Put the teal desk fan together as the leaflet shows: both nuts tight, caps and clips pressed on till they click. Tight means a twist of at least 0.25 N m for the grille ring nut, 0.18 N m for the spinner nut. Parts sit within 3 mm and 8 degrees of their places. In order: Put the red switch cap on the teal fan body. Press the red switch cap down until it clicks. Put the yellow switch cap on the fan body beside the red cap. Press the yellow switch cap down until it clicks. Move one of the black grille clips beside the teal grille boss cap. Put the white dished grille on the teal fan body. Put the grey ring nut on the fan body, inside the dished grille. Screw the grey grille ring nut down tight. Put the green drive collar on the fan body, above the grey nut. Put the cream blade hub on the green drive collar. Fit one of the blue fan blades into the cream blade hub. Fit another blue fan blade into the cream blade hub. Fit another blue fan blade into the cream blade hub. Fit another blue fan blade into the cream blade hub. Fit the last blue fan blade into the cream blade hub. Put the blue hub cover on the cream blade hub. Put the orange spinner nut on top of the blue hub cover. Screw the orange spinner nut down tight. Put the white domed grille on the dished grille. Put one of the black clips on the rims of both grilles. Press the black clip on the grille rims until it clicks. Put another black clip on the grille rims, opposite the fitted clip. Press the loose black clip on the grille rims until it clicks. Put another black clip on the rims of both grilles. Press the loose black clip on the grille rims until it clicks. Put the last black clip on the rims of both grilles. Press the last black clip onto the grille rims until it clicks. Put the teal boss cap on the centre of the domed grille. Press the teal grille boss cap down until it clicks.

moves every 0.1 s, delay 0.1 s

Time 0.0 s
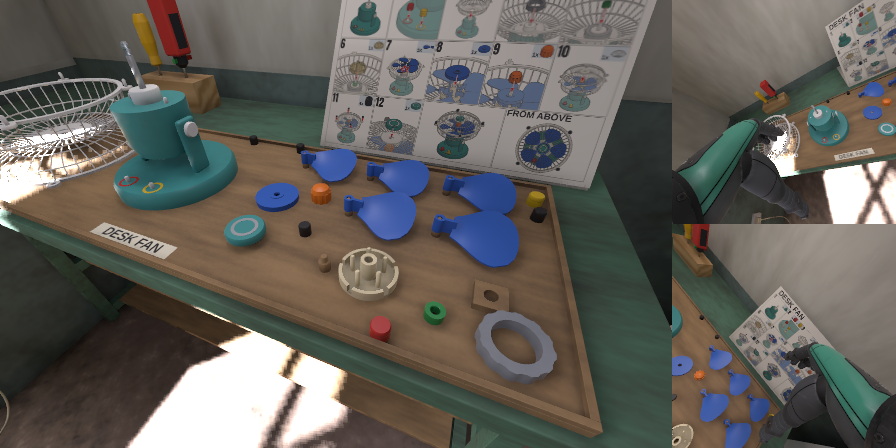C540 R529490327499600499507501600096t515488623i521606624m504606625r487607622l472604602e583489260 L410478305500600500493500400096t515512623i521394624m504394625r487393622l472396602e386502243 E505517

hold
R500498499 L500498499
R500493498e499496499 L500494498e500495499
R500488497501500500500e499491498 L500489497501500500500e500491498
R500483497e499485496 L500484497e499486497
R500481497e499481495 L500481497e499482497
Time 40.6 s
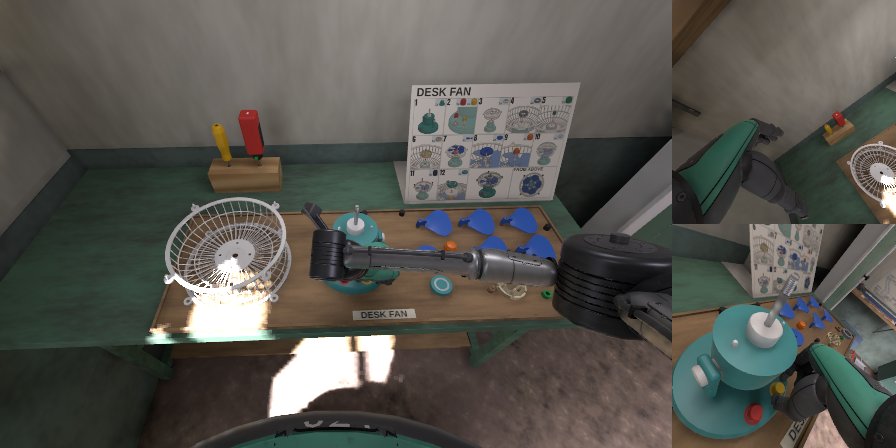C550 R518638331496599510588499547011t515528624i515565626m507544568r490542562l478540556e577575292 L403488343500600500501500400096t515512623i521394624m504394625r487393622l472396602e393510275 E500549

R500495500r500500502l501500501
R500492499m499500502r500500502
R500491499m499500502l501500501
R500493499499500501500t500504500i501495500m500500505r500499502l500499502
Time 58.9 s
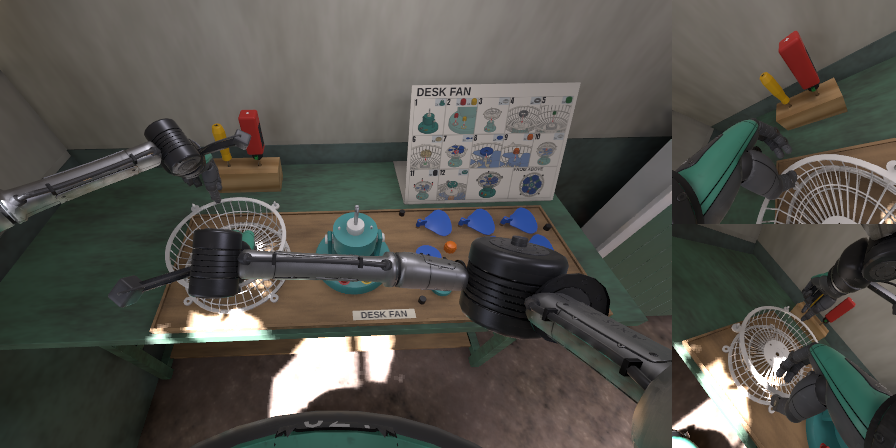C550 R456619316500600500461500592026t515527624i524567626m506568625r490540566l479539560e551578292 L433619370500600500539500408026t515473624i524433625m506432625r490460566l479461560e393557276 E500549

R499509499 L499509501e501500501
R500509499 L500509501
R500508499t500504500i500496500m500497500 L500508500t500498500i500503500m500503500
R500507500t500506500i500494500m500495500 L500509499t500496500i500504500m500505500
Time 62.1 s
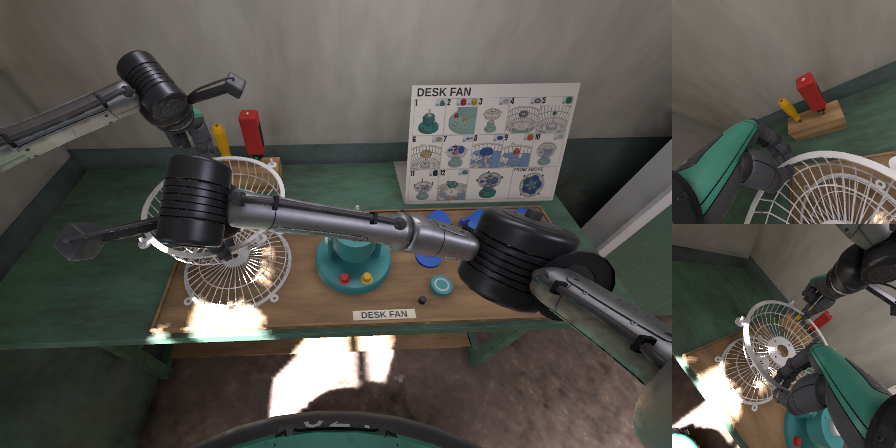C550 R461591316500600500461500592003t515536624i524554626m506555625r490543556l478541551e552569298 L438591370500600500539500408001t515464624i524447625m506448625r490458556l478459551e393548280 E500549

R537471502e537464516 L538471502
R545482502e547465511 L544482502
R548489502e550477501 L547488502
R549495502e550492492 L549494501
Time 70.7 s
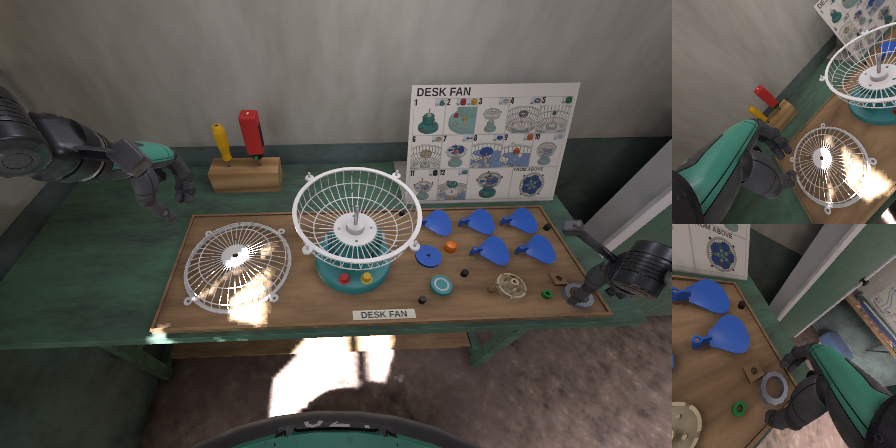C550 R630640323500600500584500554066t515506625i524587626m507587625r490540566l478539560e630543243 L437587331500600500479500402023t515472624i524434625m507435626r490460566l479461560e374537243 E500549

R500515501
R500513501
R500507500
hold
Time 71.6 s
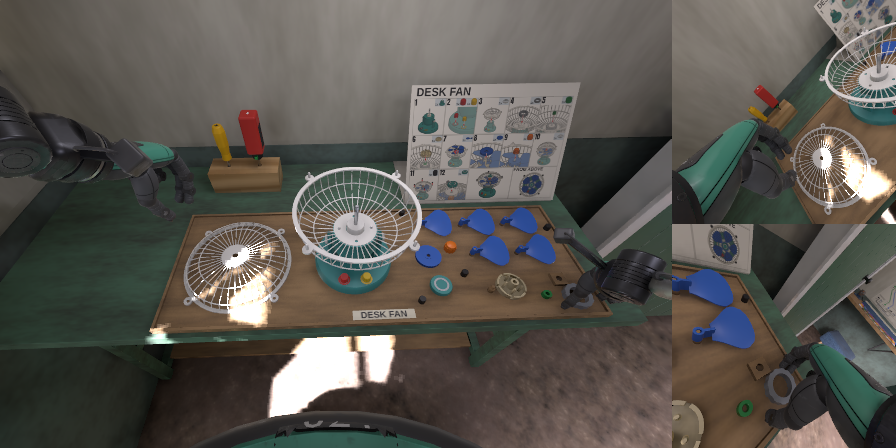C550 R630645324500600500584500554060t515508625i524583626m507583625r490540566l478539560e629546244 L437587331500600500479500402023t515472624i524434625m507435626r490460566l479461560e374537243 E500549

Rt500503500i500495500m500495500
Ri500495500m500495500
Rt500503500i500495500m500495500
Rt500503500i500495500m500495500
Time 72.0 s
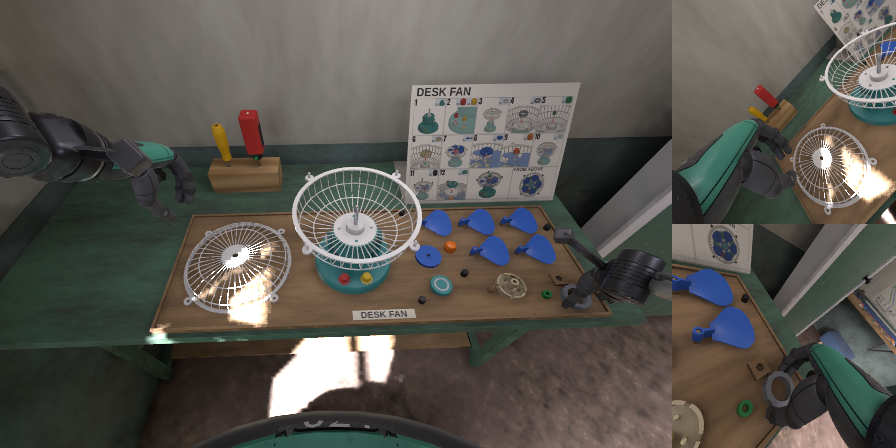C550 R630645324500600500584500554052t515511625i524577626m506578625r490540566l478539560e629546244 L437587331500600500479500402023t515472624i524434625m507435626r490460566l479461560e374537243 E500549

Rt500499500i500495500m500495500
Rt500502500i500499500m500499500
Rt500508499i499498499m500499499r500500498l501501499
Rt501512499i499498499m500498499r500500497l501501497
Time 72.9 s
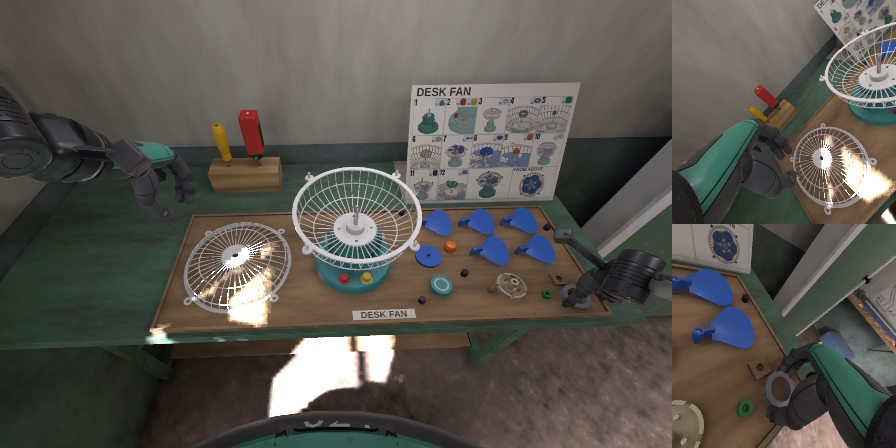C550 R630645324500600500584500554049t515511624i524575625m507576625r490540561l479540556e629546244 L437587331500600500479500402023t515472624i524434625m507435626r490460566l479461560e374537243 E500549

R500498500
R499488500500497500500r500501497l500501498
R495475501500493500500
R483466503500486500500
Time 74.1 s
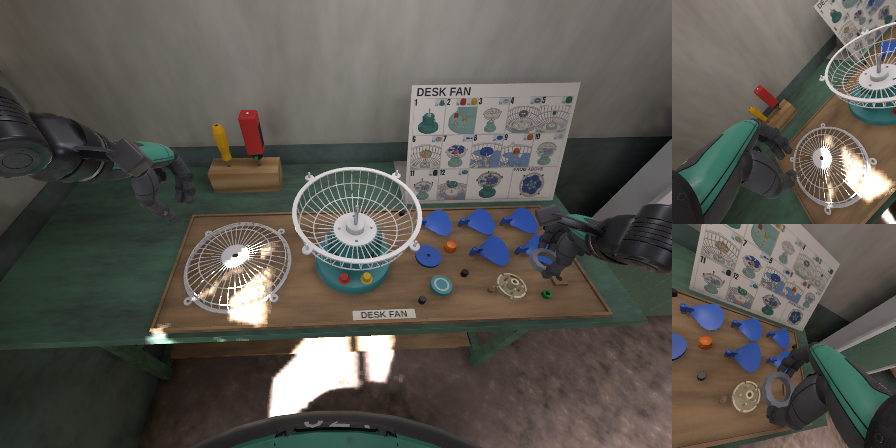C550 R596616330500600500532500595049t515511624i524575626m507575625r490542556l478542551e630536240 L437587331500600500479500402023t515472624i524434625m507435626r490460566l479461560e374537243 E500549

R450474510500475500500
R449476510500475500500
R448476511500474501500e496514522
R448478511500474501500e493516527
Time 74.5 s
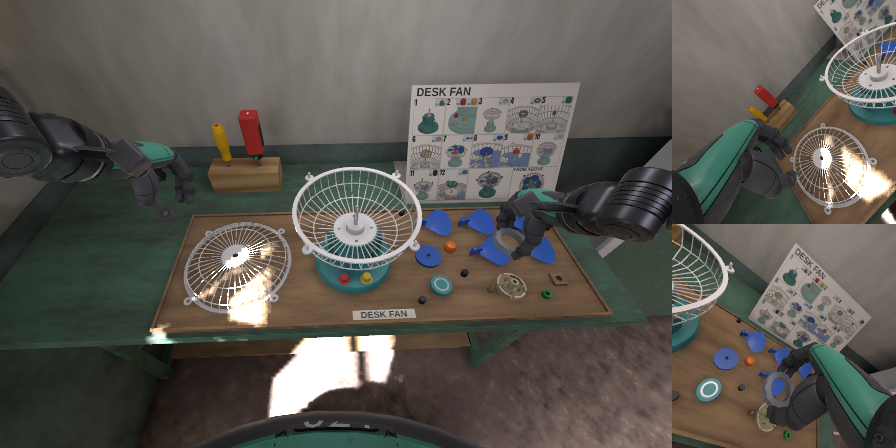C550 R576606334500600500497500600049t515512624i524575626m507575625r490542556l478542551e629541246 L437587331500600500479500402023t515472624i524434625m507435626r490460566l479461560e374537243 E500549

R448478511500474500500
R447482510500475500500
R446483511500475500500
R446486511500475500500
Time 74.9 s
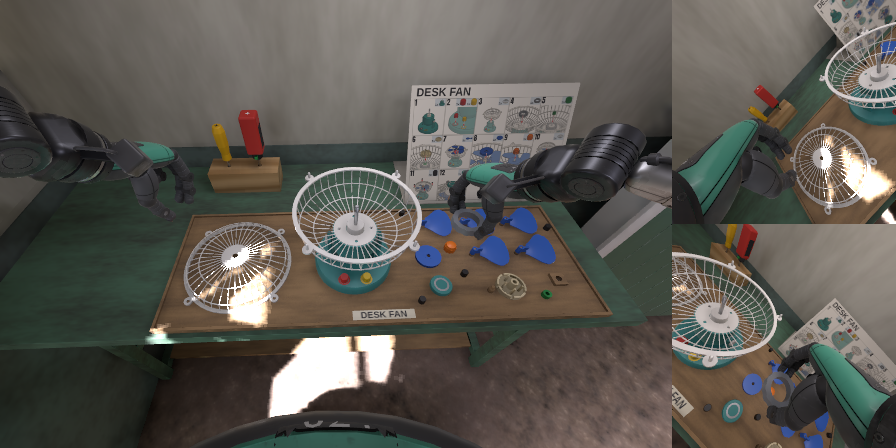C550 R554598338500600500461500592049t515512624i524575626m507575625r490542556l478542551e624549260 L437587331500600500479500402023t515472624i524434625m507435626r490460566l479461560e374537243 E500549

R445488511500474501500
R445492511500475501500
R444495511500475500500
R446500510501476500500
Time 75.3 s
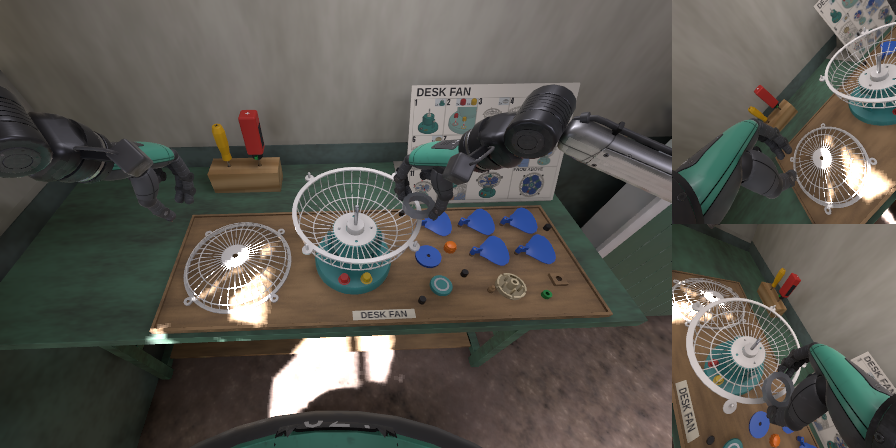C550 R531594342500600499431501573049t515512624i524575626m507575625r490542556l478542551e612557277 L437587331500600500479500402023t515472624i524434625m507435626r490460566l479461560e374537243 E500549

R450504510501477501500e466508533
R463510507500482501500
R476513505500487500500
R489522502
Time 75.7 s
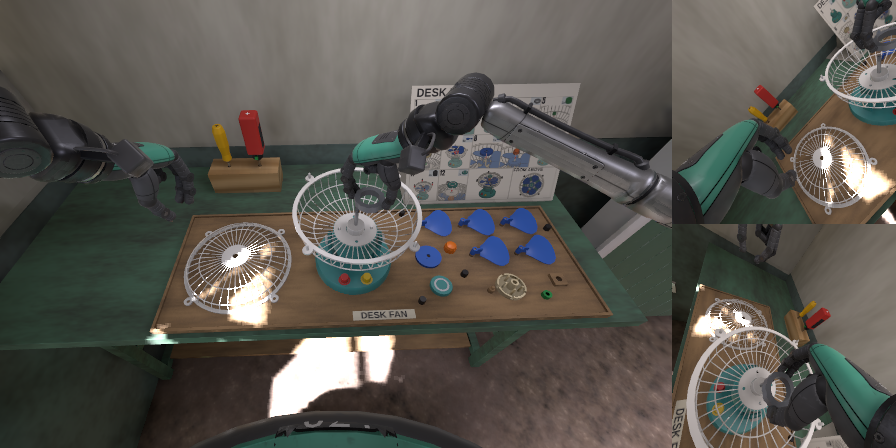C550 R513597346500600499413501549049t515512624i524575626m507575625r490542556l478542551e601560287 L437587331500600500479500402023t515472624i524434625m507435626r490460566l479461560e375537243 E500549

R497528501501498501500
R501530500
R501526500
R500515499
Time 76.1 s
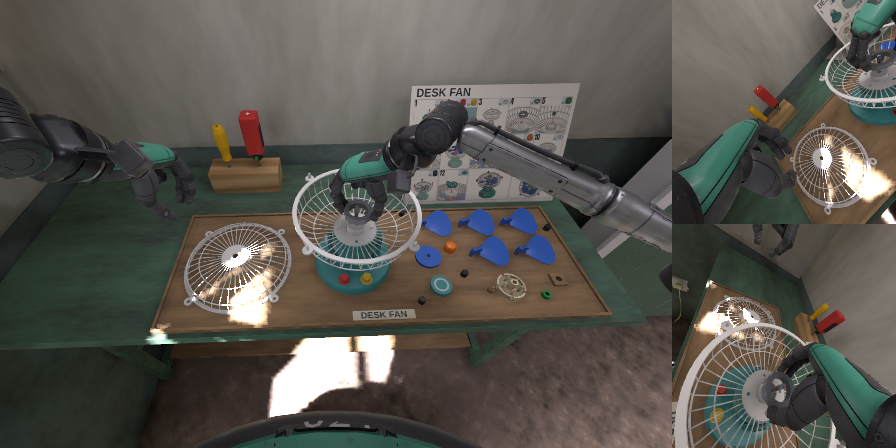C549 R511607346500600500411500546049t515512624i524575626m507575625r490542556l478542551e599565286 L437587331500600500479500402023t515472624i524434625m507435626r490460566l479461560e374537243 E500549

hold
R500500500
hold
hold
R499502500
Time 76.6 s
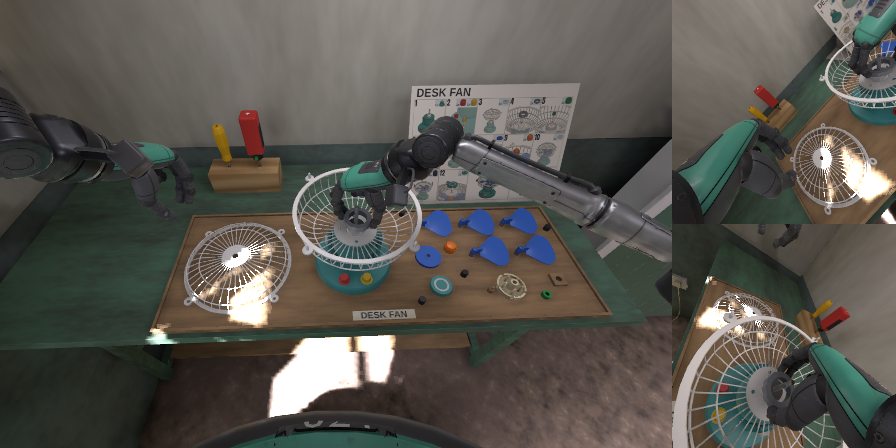C549 R511610346500600500411500546049t515512624i524575626m507575625r490542556l478542551e599565286 L437587331500600500479500402023t515472624i524434625m507435626r490460566l479461560e374537243 E500549

R498504500
R498506500499500501500
R499506501
R499505500
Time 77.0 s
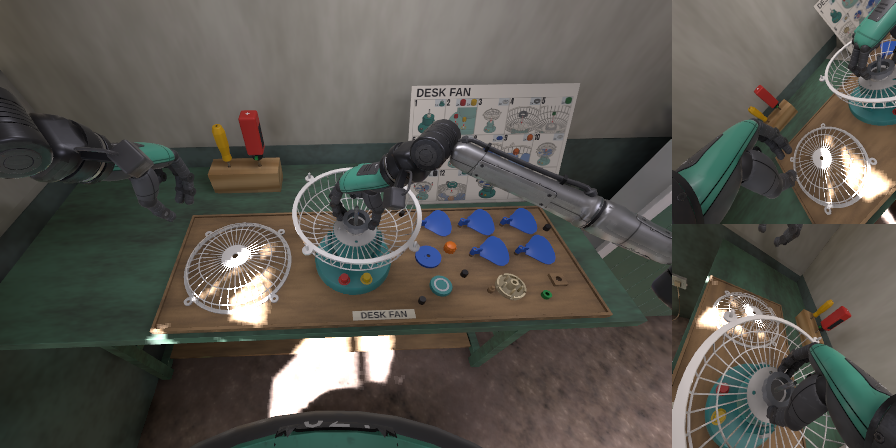C549 R511612346499600499411499546049t515512624i524575626m507575625r490542556l478542551e599566286 L437587331500600500479500402023t515472624i524434625m507435626r490460566l479461560e374537243 E500549

R500505500
R500504500
hold
hold
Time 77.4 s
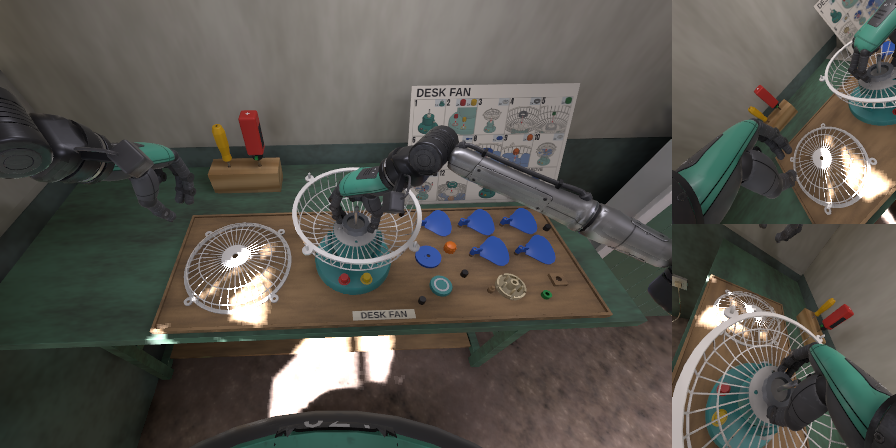C549 R510614346499600499411499546049t515512624i524575626m507575625r490542556l478542551e598567285 L437587331500600500479500402023t515472624i524434625m507435626r490460566l479461560e374537243 E500549

R500500500
hold
R500500500500509500500
R501500500500528500500e503508493
R501500500500544500500
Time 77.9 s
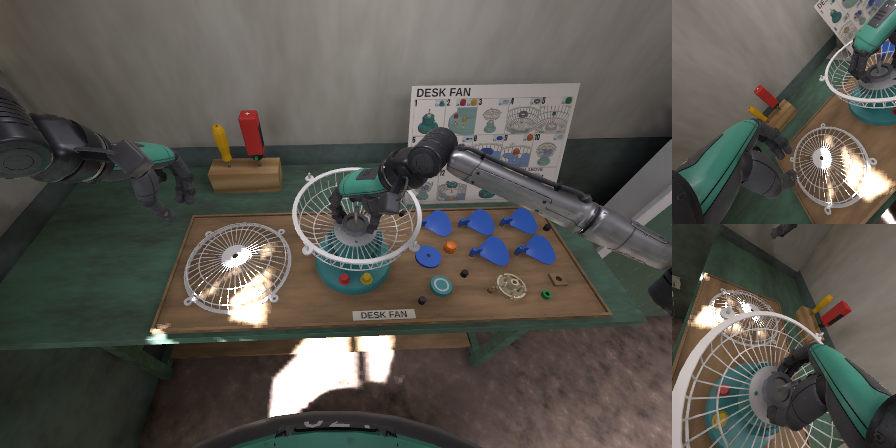C550 R510614346499600499420500560049t514511624i524575626m507575625r490542556l478542551e599568284 L437587331500600500479500402023t515472624i524434625m507435626r490460566l479461560e374537243 E500549

R501499500501554500500
R501498501501558500500
R502498501501560500500
R502498500500560500500
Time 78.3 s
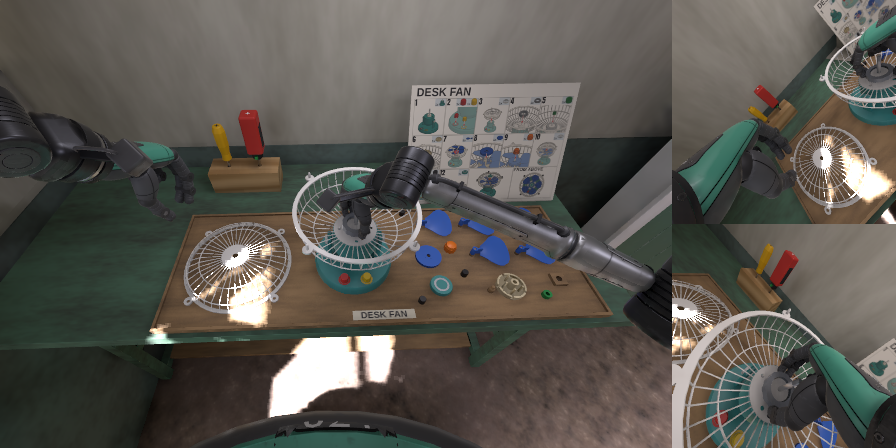C550 R511614347498600500485499599049t514512624i524575626m507576625r490542556l478542551e592576284 L437587331500600500479500402023t515472624i524434625m507435626r490460566l479461560e374537243 E500549

R502498500500560500500e450517514
R502498499500557499500
R501497499500543499500
R501498499500529499500
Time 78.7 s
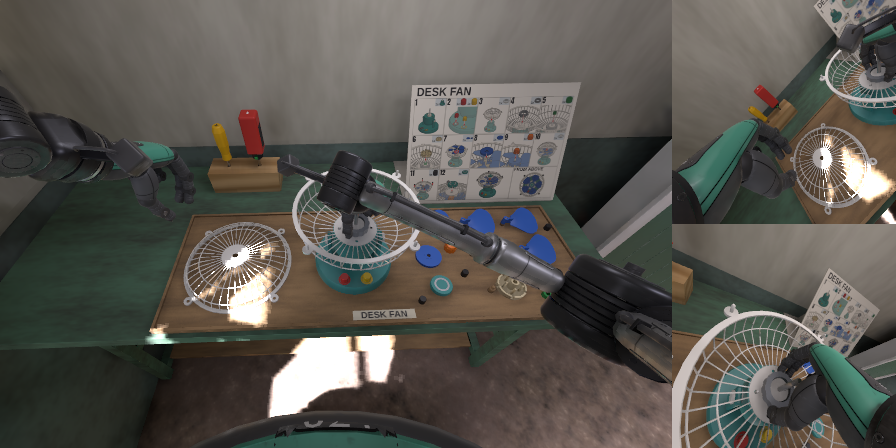C550 R512614347499600502556499583049t515512624i524575626m507576626r490542556l478542551e573582288 L437587331500600500479500402023t515472624i524434625m507435626r490460566l479461560e375537243 E500549

R499498499500521499500e482492511
R499498498500519499500e496465527
R500498499499519500500e501452532
R502498499499513500500t502505500i500495499m499495499e503455526
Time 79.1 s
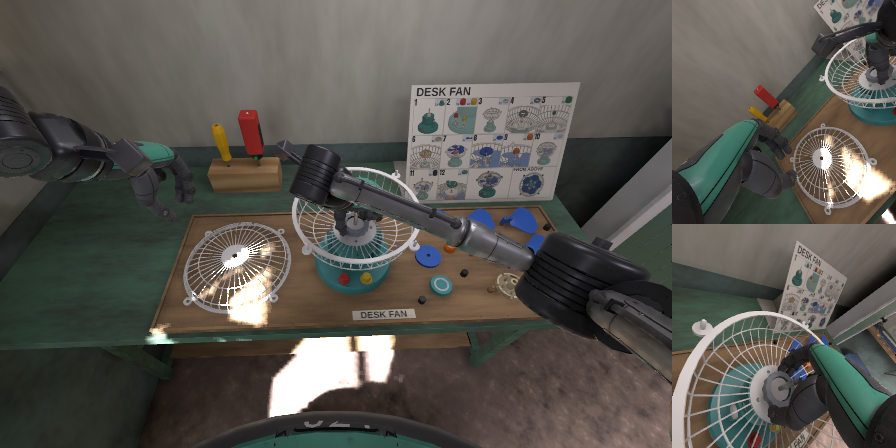C550 R511614346500600503577499563048t514512624i524576626m507576626r490542556l478542551e569572296 L437587331499600500479500402023t515472624i524434625m507435626r490460566l479461560e374537243 E500549

R501498499499487500500t500502500i500499500m500499500e520469511 L499500499
R500499499499459500500t500499500i500501500m500501500
R500499498499443500500t499499500i500502500m501502500e549482491
R500499497499440499500t499498500i500502500m500502500
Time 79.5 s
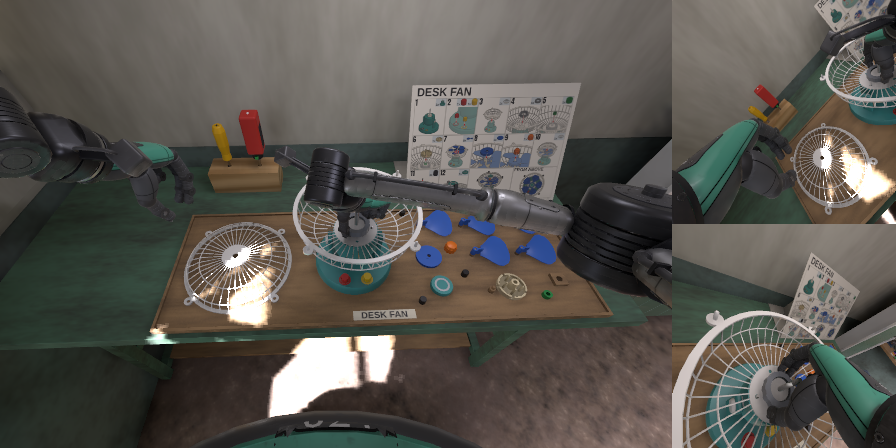C550 R512614347500600501545499589051t514511624i524577626m506578626r490542556l478542551e582561298 L437587331500600500479500402023t515472624i524434625m507435626r490460566l479461560e374537243 E500549

R499500498499440500500t500497500i500502500m500502500
R498500499499441500500t500496500i500505500m500506500r500499502l500499501e542482482
R498500499499441500500t501499500i499506499m500506499r500499504l500499503
R499500498500443500500t501505500i500501499m500500499r500498510l501498508e524475490
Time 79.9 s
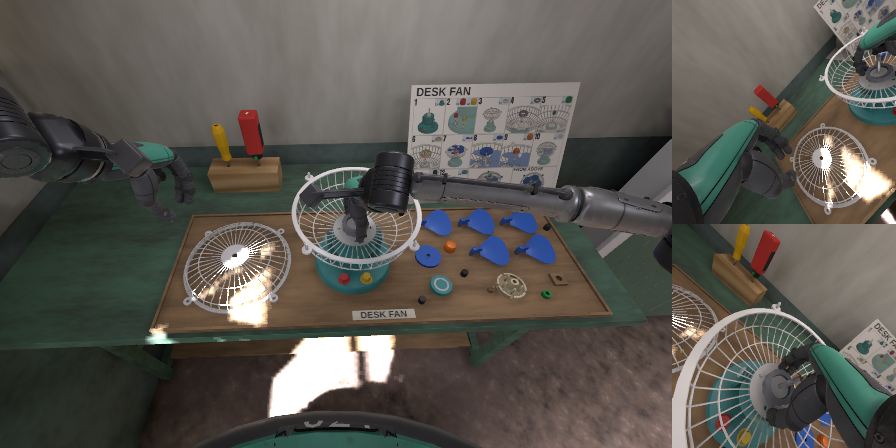C550 R511614346501600499464501593060t514508624i524583626m507583626r490541558l478541552e598554291 L437587331500600500479500402023t515472624i524434625m507435626r490460566l479461560e374537243 E500549

R501500499500449501500t501507500i500500499m500500499e514474496
R502499501500455501500l501499505
R501500502500466501500t500505500i500501500m500501500e499486504
R500499502500494501500t500504500
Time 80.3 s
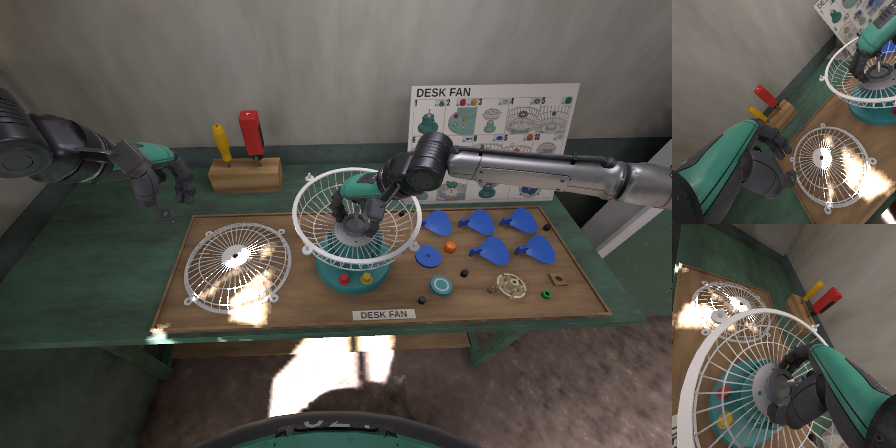C549 R511614346501600500416501554053t515515624i524583625m507583625r490540566l479539559e601546291 L437587331500600500479500402023t515472624i524434625m507435626r490460566l479461560e374537243 E500549

R499499501500521501500t500504500
R499499499500537501500t500502500i500497500m500498500r500500499
R499499499500546500500t501507499i499494500m500496500r500500497l500500498
R499499501501552500500t501507499l501500497e483513510
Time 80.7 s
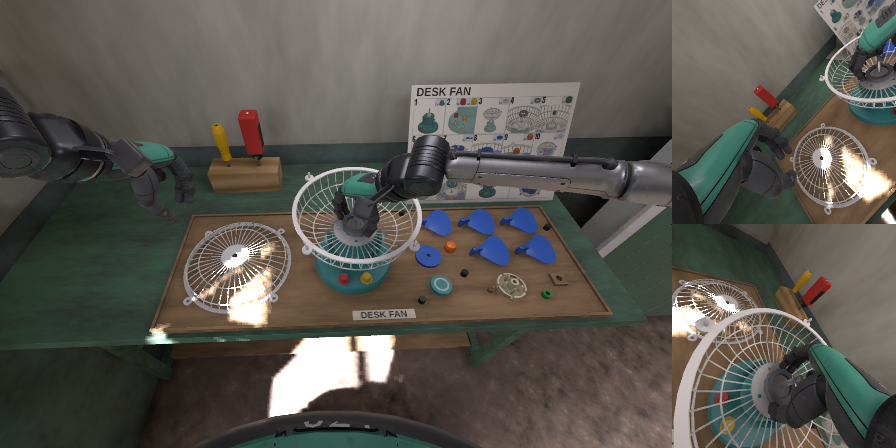C549 R511614346500600499445501584051t515517624i524582625m507583625r490540565l479539559e600547292 L437587331500600500479500402023t515472624i524434625m507435626r490460566l479461560e374537243 E500549

R499499502501557500500t501507499i499494500m500495499r500500497
R500499502501559500500m500495499r500500497l501501497e463515519
R500499501501560500500t500508499
R500499501501560499500r500500497l500500498e450516518
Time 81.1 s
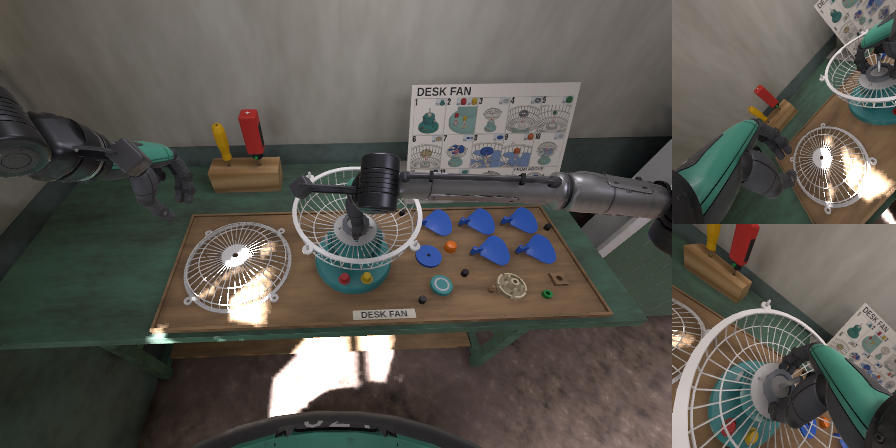C550 R511614346499600499522501598049t515517624i524580625m507581625r490540561l479540555e588553298 L437587331500600500479500402023t515472624i524434625m507435626r490460566l479461560e374537243 E500549

R501499501501561499500r500501497l500500498
R501499500500555499500t500507499i500497500m500497500r500500498e452507512
R501499500500518499500t500503500i500499500m500499500r500500501l500501500
R501499500500474499500t501500500i500501500m500501500l500500501e519483500
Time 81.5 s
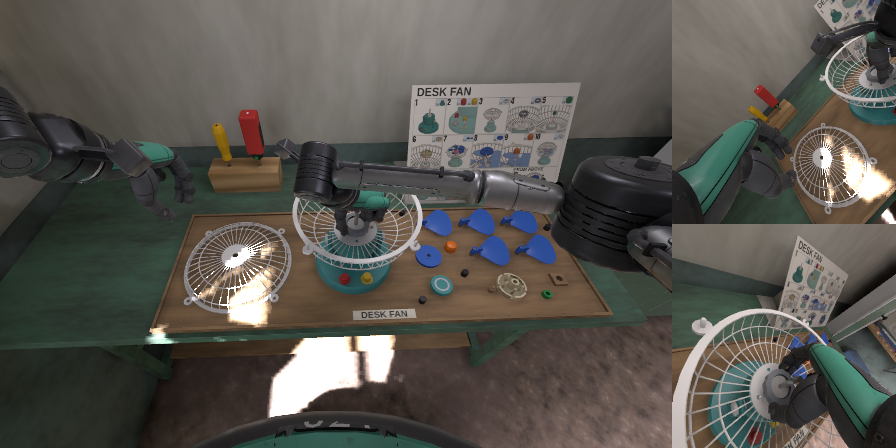C550 R511614346499600500576500565049t514516624i524580625m507581625r490540559l479540553e572556302 L437587331500600500479500402023t515472624i524434625m507435626r490460566l479461560e375537243 E500549

R502499500500448499500t501499500i500502500m500502500
R502499499500441499500t500499500i500503500m500503500
R501500499500440500500t499498500i500503500m500503500e548483482
R500500499500440500500i500501500m500501500
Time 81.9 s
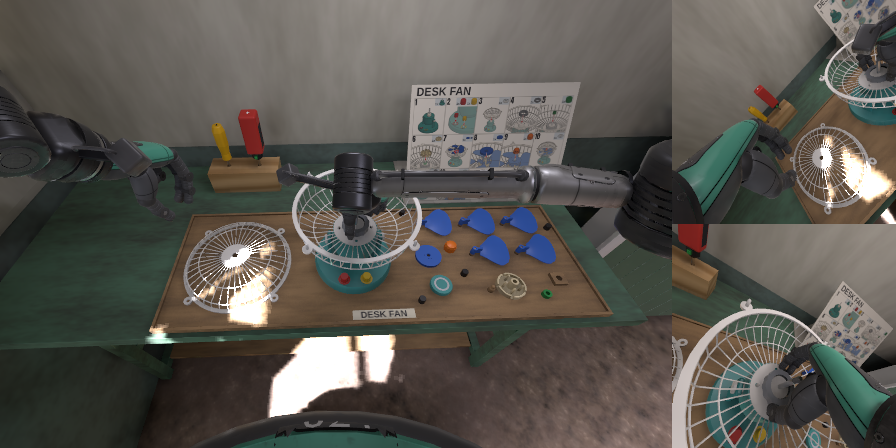C550 R511614346501600500509500600055t515514624i524583625m507584625r490540561l478540554e589549298 L437587331500600500479500402023t515472624i524434625m507435626r490460566l479461560e374537243 E500549

R500500499499441500500m500499500
R500500499499442500500t500502500i500498500r500500505l501499505e526480486
R500499500500449501500t500505500i500495500m500495500e513473494
R500499501500458502500i500495500
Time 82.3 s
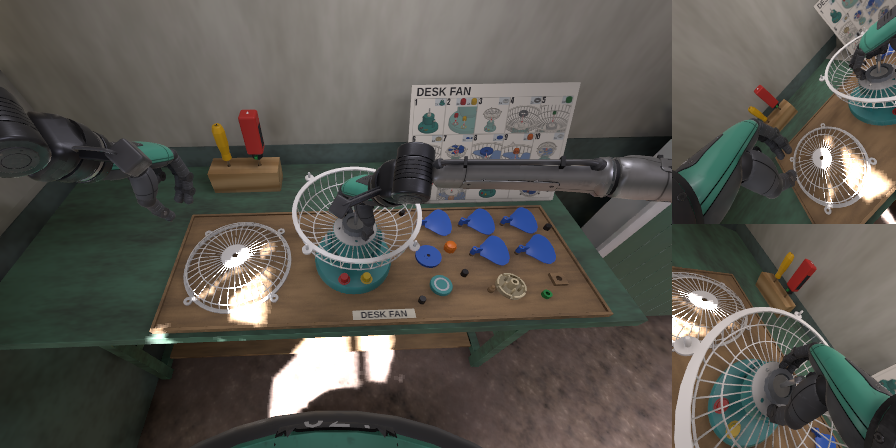C550 R511614346502600499436501577052t515514624i524582625m507582625r490540564l479539558e600541293 L437587331500600500479500402023t515472624i524434625m507435626r490460566l479461560e374537243 E500549

R500499501500464502500t500504500i500499500m500500501
R500499500500471501500t500501500i500499500m500499500
R500499500500484501500t500506500i499497500m500497500r500501499l500501499
Rt500508499i499495500m500496499r500500497l500500497
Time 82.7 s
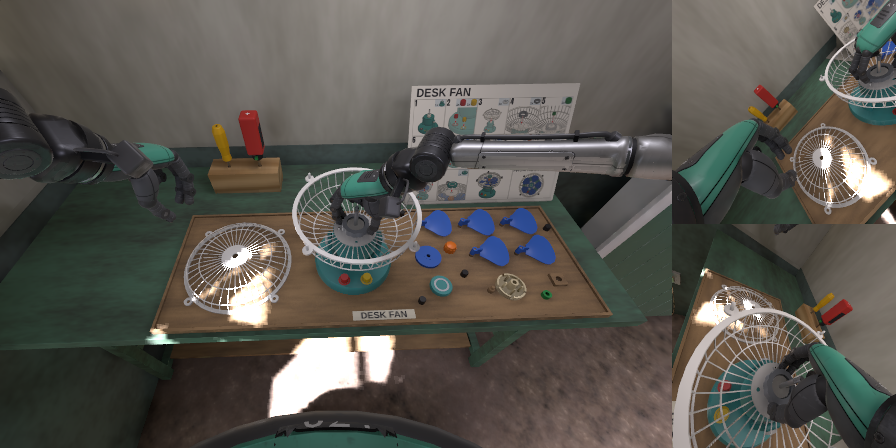C549 R511614346500600500411500546050t516515625i524581625m506581626r490540565l479539559e600539293 L437587331500600500479500402023t515472624i524434625m507435626r490460566l479461560e374537243 E500549

Rl501500497
Rt499509499i500495500m500495499r500500497l501500497
R500500499500506500500r500500497l501501498
R500500499500519500500l500500498
